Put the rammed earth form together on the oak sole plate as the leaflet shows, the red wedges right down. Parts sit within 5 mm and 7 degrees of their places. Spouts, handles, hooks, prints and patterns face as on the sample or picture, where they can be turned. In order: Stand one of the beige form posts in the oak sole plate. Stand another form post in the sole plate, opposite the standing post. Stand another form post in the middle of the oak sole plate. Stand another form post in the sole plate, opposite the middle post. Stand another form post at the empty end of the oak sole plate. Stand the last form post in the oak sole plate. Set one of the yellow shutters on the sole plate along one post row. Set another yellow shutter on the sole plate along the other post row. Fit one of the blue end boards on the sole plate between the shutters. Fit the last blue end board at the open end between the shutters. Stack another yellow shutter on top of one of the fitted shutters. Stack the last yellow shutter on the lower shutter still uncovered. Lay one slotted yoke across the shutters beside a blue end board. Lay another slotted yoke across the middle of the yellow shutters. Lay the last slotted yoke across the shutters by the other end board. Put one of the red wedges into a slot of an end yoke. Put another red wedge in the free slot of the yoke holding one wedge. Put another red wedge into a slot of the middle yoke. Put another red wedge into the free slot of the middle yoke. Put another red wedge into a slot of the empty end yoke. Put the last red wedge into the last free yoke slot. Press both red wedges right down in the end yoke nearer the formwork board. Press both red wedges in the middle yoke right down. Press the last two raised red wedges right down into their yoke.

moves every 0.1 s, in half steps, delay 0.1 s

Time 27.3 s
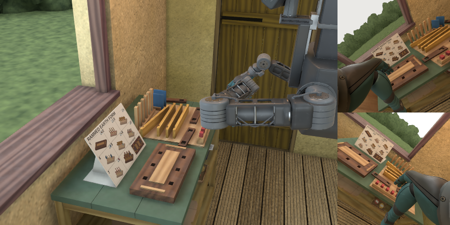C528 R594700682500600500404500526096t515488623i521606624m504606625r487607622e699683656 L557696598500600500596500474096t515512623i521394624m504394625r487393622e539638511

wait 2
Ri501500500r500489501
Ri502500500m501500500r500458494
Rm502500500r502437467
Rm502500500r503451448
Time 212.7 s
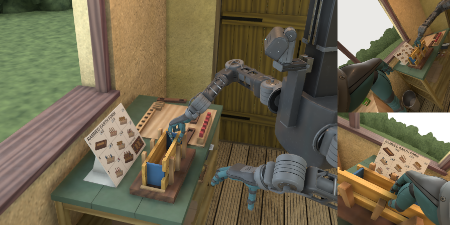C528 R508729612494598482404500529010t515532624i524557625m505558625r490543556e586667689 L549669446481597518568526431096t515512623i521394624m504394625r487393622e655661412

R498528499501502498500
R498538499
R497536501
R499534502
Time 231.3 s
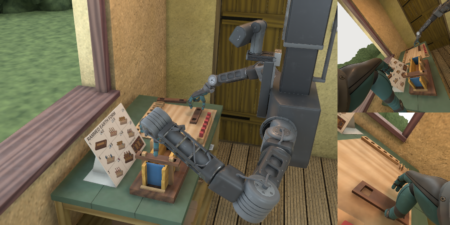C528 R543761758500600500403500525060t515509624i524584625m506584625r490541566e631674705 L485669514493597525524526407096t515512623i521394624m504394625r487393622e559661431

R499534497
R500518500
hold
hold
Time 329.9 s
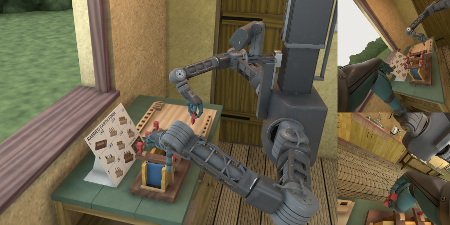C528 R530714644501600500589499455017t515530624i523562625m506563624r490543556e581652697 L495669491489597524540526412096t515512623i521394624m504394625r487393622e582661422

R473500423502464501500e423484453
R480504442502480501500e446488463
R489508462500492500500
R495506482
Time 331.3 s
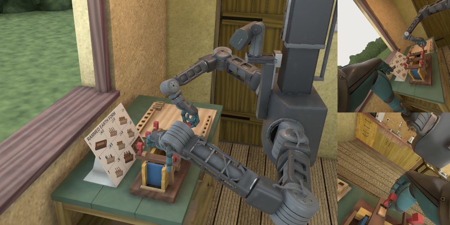C528 R525720632499600504595502470017t515530624i523562625m506563624r490543556e567651688 L495669491489597524540526412096t515512623i521394624m504394625r487393622e582661422

R497520501
R500516500
R500510500
hold
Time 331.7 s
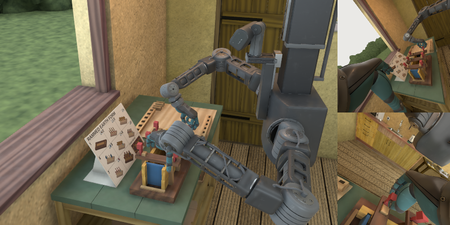C528 R525722632499600504595502470017t515531624i523562625m506563624r490543556e567652688 L495669491489597524540526412096t515512623i521394624m504394625r487393622e582661422

hold
Rt500514496i500492498
hold
hold
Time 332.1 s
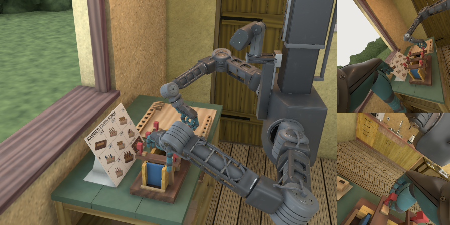C528 R525722632499600504596502470017t514530624i524562625m506563624r490543556e567652688 L495669491489597524540526412096t515512623i521394624m504394625r487393622e582661422

Rt500507498i499496499m500496499
R500502500t501500500i499500500m500499500
Rt500498500i499503500m500502500
Rt500496500i500505500m500504500
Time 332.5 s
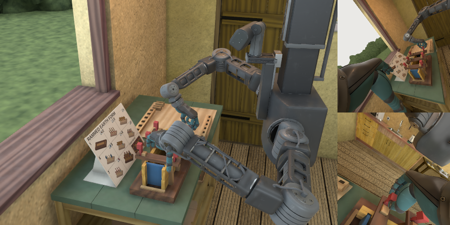C528 R525722632499600504595502470020t514529624i524563625m507564625r490543556e567652688 L495669491489597524540526412096t515512623i521394624m504394625r487393622e582661422

Rt500497500
Rt500499500i500502500
Rt501499500i500502500m500501500r500498504
Rm500501500r500499505
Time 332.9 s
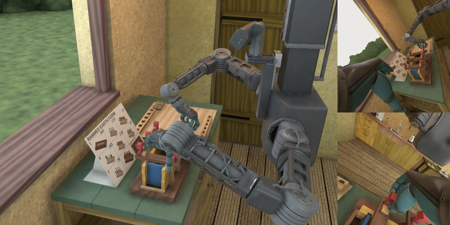C528 R525723632499600504595502470026t514526624i524567625m507567625r490543557e567652688 L495669491489597524540526412096t515512623i521394624m504394625r487393622e582661422

R500488500m500501500r500499505
R500470500t500499501r500499505
R500454500r500499504e507476500
R500448500m500501500r500499503
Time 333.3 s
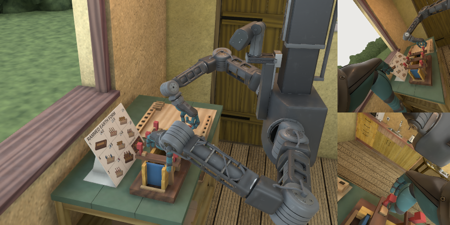C528 R525717632499600504595502470028t515525624i524569625m507568625r490541564e568650688 L495669491489597524540526412096t515512623i521394624m504394625r487393622e582661422

R500452500r500499502
R500464500
R500478500r500500501
hold
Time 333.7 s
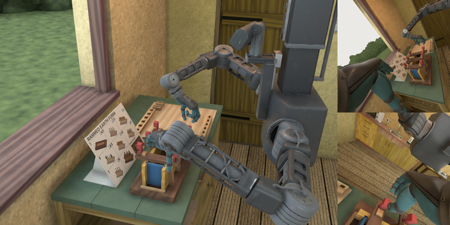C528 R525709632499600504596502470029t515525625i524569625m507569625r490540566e569647688 L495669491489597524540526412096t515512623i521394624m504394625r487393622e582661422

R500498500
hold
hold
B504500500
B514498500
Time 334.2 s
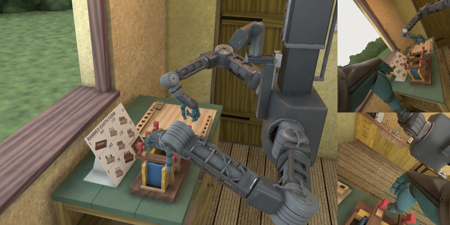C528 R525709632499600504595502470029t515525625i524569625m507569625r490540566e568647688 L494669491489597524540526412096t515512623i521394624m504394625r487393622e581661422

B527495500
B541493500
B552491501
B558490501
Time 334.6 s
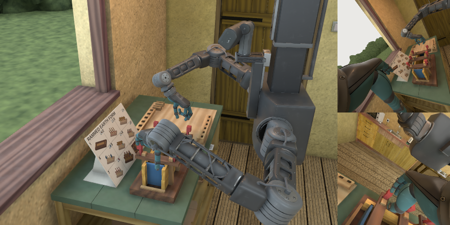C528 R506709637499600504596502471029t515525625i524569625m507569625r490540566e553647692 L476669496489597524540526412096t515512623i521394624m504394625r487393622e566661427

B560490500
B558490500
B553490501
B544492501
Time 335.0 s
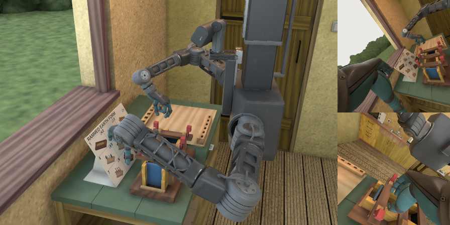C528 R485709643499600504596502471029t515525625i524569625m507569625r490540566e529647699 L455669502489597524540526412096t515512623i521394624m504394625r487393622e543661434

B531495500
B517497500
hold
hold
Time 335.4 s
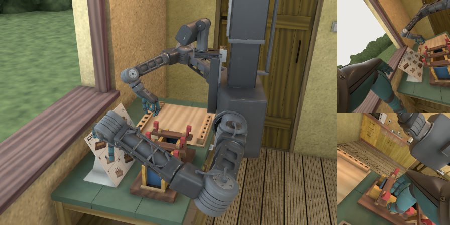C528 R476709646499600504596502471029t515525625i524569625m507569625r490540566e520647702 L446669505489597524540526412096t515512623i521394624m504394625r487393622e534661436

hold
hold
hold
hold
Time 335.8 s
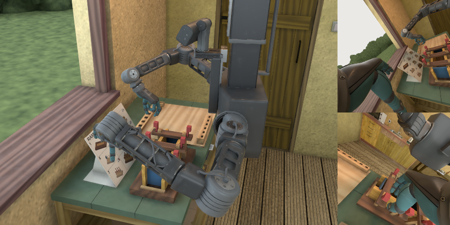C528 R477709645499600504596502471029t515525625i524569625m507569625r490540566e520647701 L447669504489597524540526412096t515512623i521394624m504394625r487393622e534661436

hold
hold
Lt517491502i501493497m500497500
Lt548461497i502480490m500484497r499492498
Lt558431479i504471482m500471491r498479491
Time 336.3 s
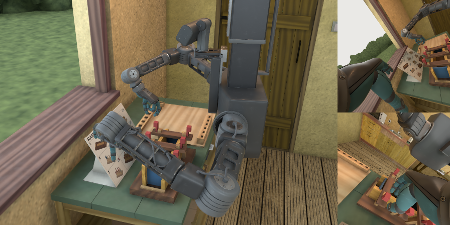C528 R477709645499600504596502471029t515525625i524569625m507569625r490540566e520647702 L447669505489597524540526412096t538500625i522387621m504388625r487391621e534661436

Lt535413459i505470476m500463482r497474486
Lt497423456m500472481r496474481
Lt481453472
Lt483482490i500497496m501494494r499494495
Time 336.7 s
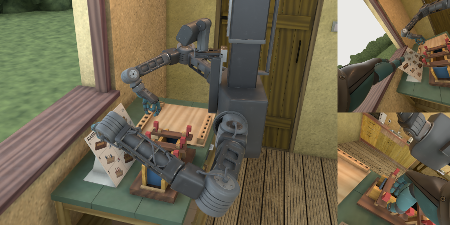C528 R477709645499600504596502471029t515525625i524569625m507569625r490540566e520647702 L447669505489597524540526412034t567404577i526360601m504350605r483359602e534661436

Lt491497501i497507507m500506505r500501501
Lt495512509i491537523m499543522r501522515
Lt489527512i492569525m500589508r504572515
Lt478539507i496577513m502592469r506594479
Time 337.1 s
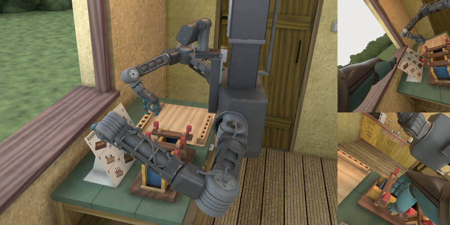C528 R477709645499600504596502471029t515525625i524569625m507569625r490540566e520647702 L447669505489597524540526412000t550418588i517413628m504421621r486412620e534661436

Lt470542496i499550501m503558453r506570452
Lt477528492i499521497r503527454
Lt486516494i500505499
Lt495505497i500503499m500501494r500500492
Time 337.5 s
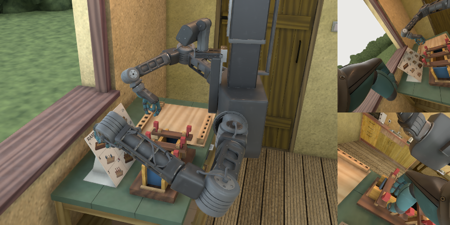C528 R477709645499600504596502471029t515525625i524569625m507569625r490540566e520647702 L447669505489597524540526412000t523453581i517447626m506457578r490460568e534661436

Ri500501500 Lt498502499i500503499m500500496
Rt515507500i501511501m500505502r500500501 Lt498502499i500504499
Rt540524492i502536497m500526505r500499516
Rt550544476i502555486m499558496r497525547 Lt499501500
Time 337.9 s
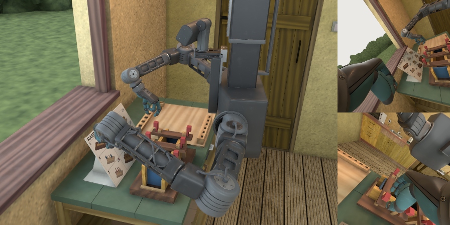C528 R477709645499600504596502471037t545539622i526594625m507587630r490538578e520647702 L447669505489597524540526412000t521455580i517451625m506457575r490460566e534661436

Rt534556461i501557473m498570479r493577546
Rt500557456i500535478m498547478r493597514
Ri500514488m498520486r496571486
Rt491516486i500506494m499509492r499529483
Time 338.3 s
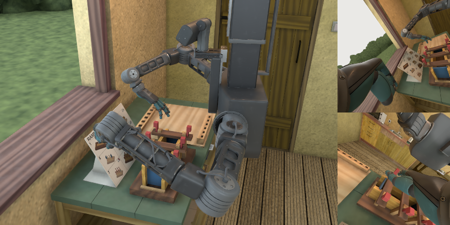C528 R477709645499600504596502471028t562599577i526639601m505646609r483632608e520647702 L447669505489597524540526412000t521456580i517452625m506457575r490460566e534661436

Rt497501500i497493507m499498502r500508493
Rt499486510i491463524m499462518r501482511
Rt490471514i491430528m500413507r504430513
Rt478459509i496420513m502409468r507406479
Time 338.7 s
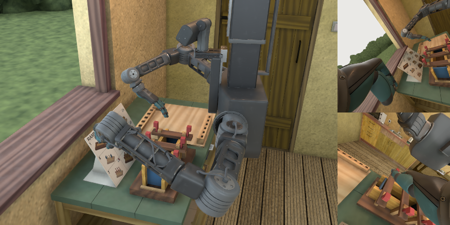C528 R477709645499600504596502471000t551582587i517588628m504580622r485588619e520647702 L447669505489597524540526412000t521456580i517452625m506457575r490460566e534661436

Rt470457497i499448501m503441453r506430453
Rt477470494r504474455
Rt488485495
Rt494495497i500499500m500499494r500500493
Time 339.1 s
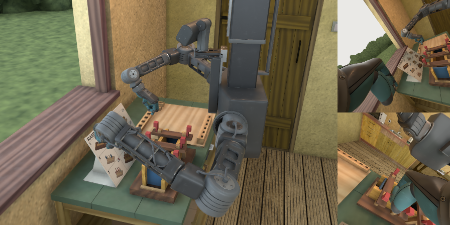C528 R477709645499600504596502471000t525547582i517552626m506543579r490540569e520647702 L447669505489597524540526412000t521456580i517452625m506457575r490460566e534661436

R503500499499500497500t496497498i501496499 L502500504
R510502495495500490500 L514494523
R518508490491498480500 L528490545500502500500
R518518490490498472500 L544494569500508500500
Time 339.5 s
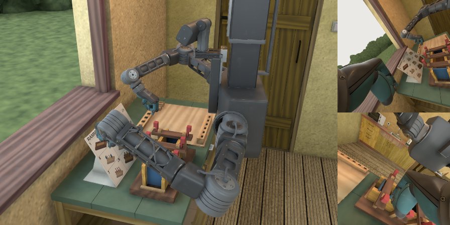C528 R479710644506600501596494471000t521544580i517548625m506543575r490540567e519648701 L449668509489597524539526412000t521456580i517452625m506457575r490460566e534661436

R513526494488500471500 L552502586500512500500
R507526497491500477500 L556508593500516500500
R503520499495500485500 L558510595500520500500
R501510498497498493500 L559512593500522500500
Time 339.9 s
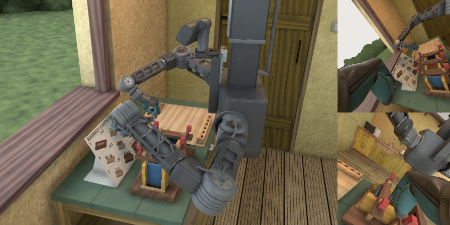C528 R482715643524597494593476472000t521544580i518548625m506543575r490540567e515653699 L462669531492597524527526407000t521456580i517452625m506457575r490460566e530661437

L557514592500522500500
R499500502500500500500 L556518593500522500500e459492516
R499500502 L556518593501524498500e450490522
L556518591501524498500e444492528
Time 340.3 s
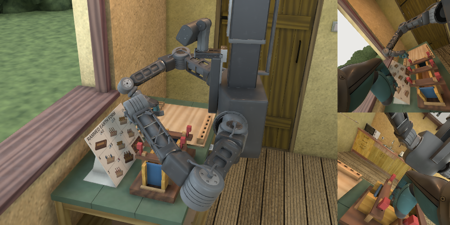C528 R481715643524597494593475473000t521544580i518548625m506543575r490540567e515654699 L473673548496597525514525404000t521456580i517452625m506457575r490460566e521659441

L556520591500522500500e438496534
L557524592500522500500e436490540
L556524593502524501500
L556526591502524501500
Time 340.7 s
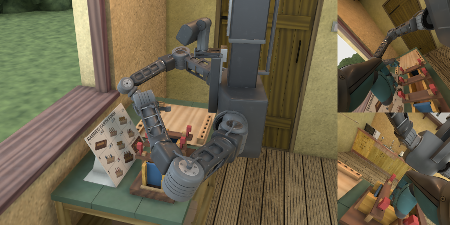C528 R481715643524597494593475473000t521544580i518548625m506543575r490540567e515654699 L486678571500597525495525403000t521456580i517452625m506457575r490460566e507657449

L554526590500522500500
L554528590500522500500
L554530590500522500500e432494580
L554532590500522500500e436492587
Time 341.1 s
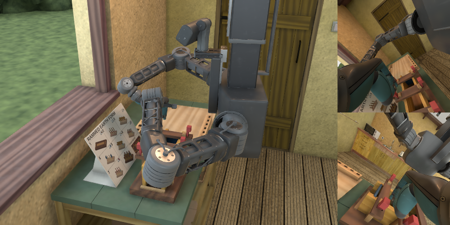C528 R481715643524597494593475473000t521544580i518548625m506543575r490540567e515654699 L496683588504597524481525405000t521456580i517452625m506457575r490460566e491656465

L554534590500522500500e441494595
L555538588500522500500e447504601
L553540587502522501500e454510604
L552544586502524501500e462514604
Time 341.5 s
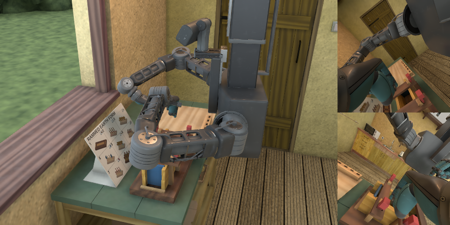C528 R481715643524597494593475473000t521544580i518548625m506543575r490540567e515654699 L509692609508597523463524410000t521456580i517452625m506457575r490460566e480656486

L551548583501522498500e470516605
L548554581501520498500
L545560574500518500500
L538564563500512500500
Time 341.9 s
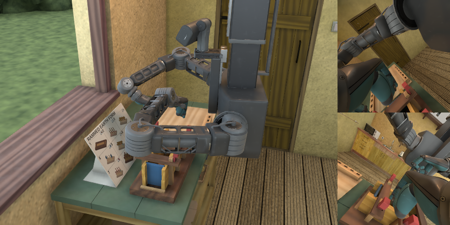C528 R481715643524597494593475473000t521544580i518548625m506543575r490540567e515654699 L518703624512597521452524416000t521456580i517452625m506457575r490460566e474662508

L531562548502508501500
L518552528e501518536
L507536514
L501518506
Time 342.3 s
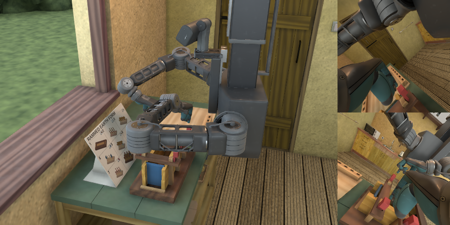C528 R481715643524597494593475473000t521544580i518548625m506543575r490540567e515654699 L522714631512597521449524418000t521456580i517452625m506457575r490460566e474666518

hold
hold
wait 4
R503500499
hold
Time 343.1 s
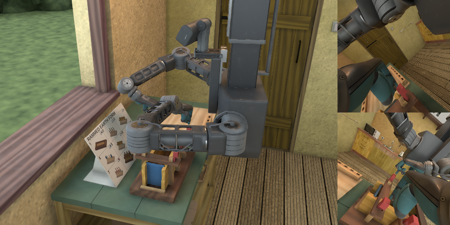C528 R482715643524597494593475473000t521544580i518548625m506543575r490540567e515654699 L522714632512597521449525418000t521456580i517452625m506457575r490460566e474667518

hold
hold
R498508503e500498500 L501508498
R496518507e498500499 L504514498499502497500
R497518505e497504498 L506514499
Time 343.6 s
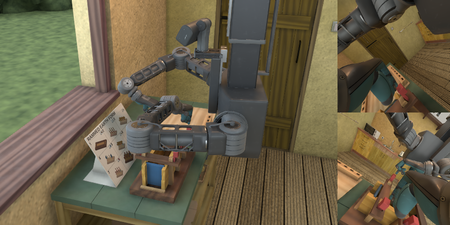C528 R481716644524597494593475473000t521544580i518548625m506543575r490540567e515654699 L523716631513597521449525418000t521456580i517452625m506457575r490460566e474667518

R498514503e498504499 L503512499500500500500
R501514503 L501512498
R502516501 L501516498
R502520501 L499526497
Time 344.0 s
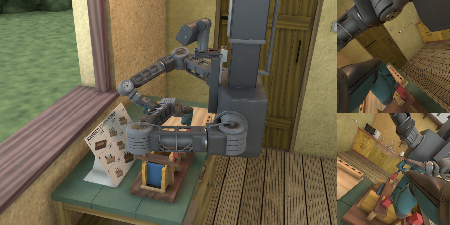C528 R481719644524597494593475473000t521544580i518547624m506543575r490540567e515654699 L523718631513597521449525418000t521456580i517451625m506457575r490460566e474669518

R503528499 L499532497
R504534498 L499536494i500502499
R504534498i499503501 L502536494i501503499
R504534498 L499536494
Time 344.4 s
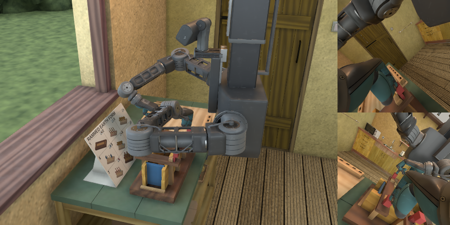C528 R481722645524597494593475473000t521544580i518544623m506543575r490540567e514656698 L523723631514597522449526418000t521456580i517450625m506457575r490460566e474671518

R505536496i498505502 L498536496i500501500
R507540497i499506502 L500540493i500502499
R511542498i499505502e497508498 L501546491i500503499
R510540499i499503501e497508498 L502548489
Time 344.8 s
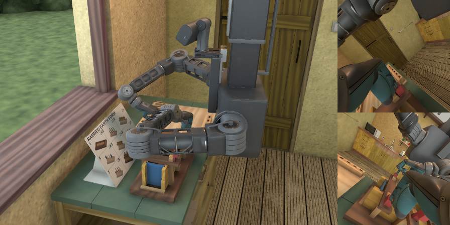C528 R481725645524597494593475473000t521544580i517550625m506543575r490540567e513657698 L523725632514596524449527418000t521456580i517453624m506457575r490460566e475674517

hold
Ri500499500
L505544489i500501500
R512530496 L505534492
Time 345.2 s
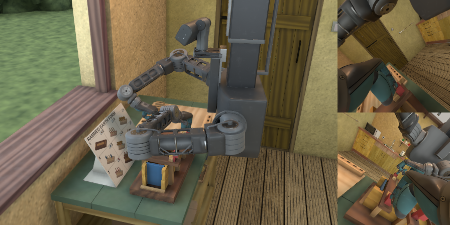C528 R480725645525597494593475473000t521544580i517551626m506543575r490540567e513657698 L523725631514596524449528419000t521456580i517453624m506457575r490460566e475674516

R510520495i500497499 L504522493i499500500
R508508495 L505508496i500501500e499488509
R503494495i500497499 L504494498e499482509
R500472496 L503472499e498474506
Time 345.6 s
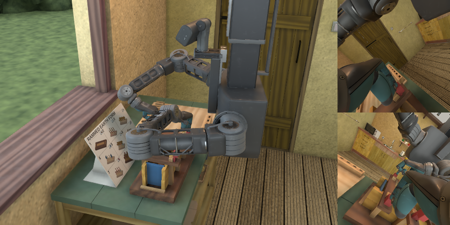C528 R481725644525597494593475473000t521544580i517549625m506543575r490540567e513657698 L523725631513597522449526418000t521456580i517451625m506457575r490460566e474672518

R499452494 L499452497
R492452476 L491452477
R485466450e474484474 L484466451i500499500
R479484425e457484456 L475484429
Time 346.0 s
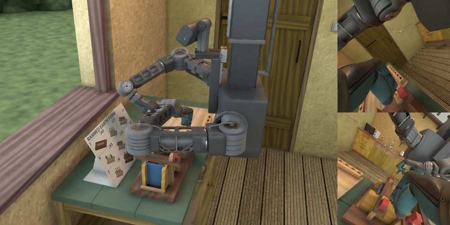C528 R480716641524597494593475473000t521544580i517548624m506543575r490540567e512654696 L522716628513597521449525418000t521456580i517453624m506457575r490460566e474668512

R476494415 L471496419
R478500417 L473500421
R479502422 L475502424
R484502440e469502459 L480502442e517504437
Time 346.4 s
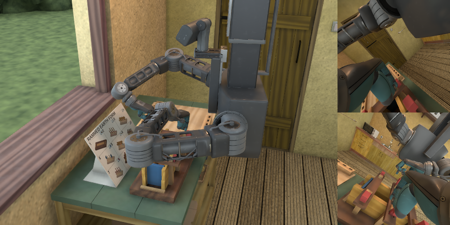C528 R475715624524597495593475473000t521544580i517548624m506543575r490540567e502654685 L516715611513597521449525418000t521456580i517452624m506457575r490460566e477670493

R487502461e481498471 L486502462
R494500484 L494500484
hold
hold
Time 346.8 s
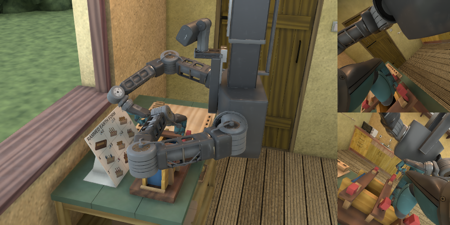C528 R473715616524597494593475473000t521544580i517548624m506543575r490540567e500653681 L514715604513597521449525418000t521456580i517452624m506457575r490460566e479670487

R500502500
hold
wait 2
R497508501 L500508500
R496516502 L503516499
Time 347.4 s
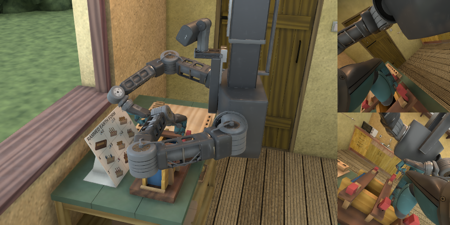C528 R473716616524597494593475473000t521544580i517548624m506543575r490540567e500654681 L514715604513597521449525418000t521456580i517452624m506457575r490460566e479670488

R496518502 L503516499
R496514502 L503510499
R499514502 L501512498
R502518501 L501516498i499497501
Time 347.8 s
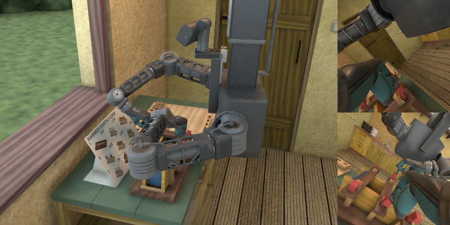C528 R472719617524597494593475473000t521544580i517547624m506543575r490540567e499655681 L515718604513597521449525418000t521456580i517452624m506457575r490460566e479672487

R502524501i500501500 L501526498
R503532502 L499534497
R504534500i500502501e498510499 L500534496
R506534499i499504502e498510499 L500534496i500503499
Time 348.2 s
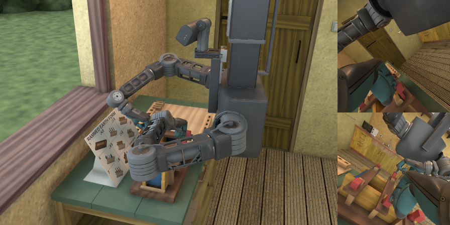C528 R472722617524597494593475473000t521544580i519541622m506543575r490540567e499657680 L515721604513597522449526418000t521456580i516445626m506457575r490460566e479674487

R505534496i499506503e496510495 L502536494i501505499
R506536499i499507503 L502538494i501507498
R509540501i499507502 L502540494i501507498
R511544502i499507502 L504544493i501507498
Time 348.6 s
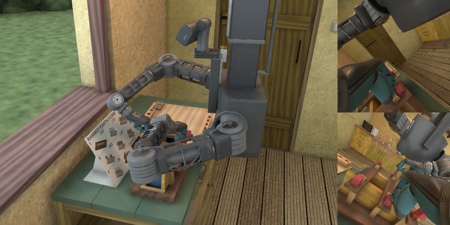C528 R472725617524597494593475473000t521544580i517550625m506543575r490540567e498658680 L514725604513596523449527418000t521456580i517448626m506457575r490460566e480676487

R512546503i499503501 L505546492i501507498
Li501508497
Ri500499500 Li501507497
R516544498 L510540492i501507497
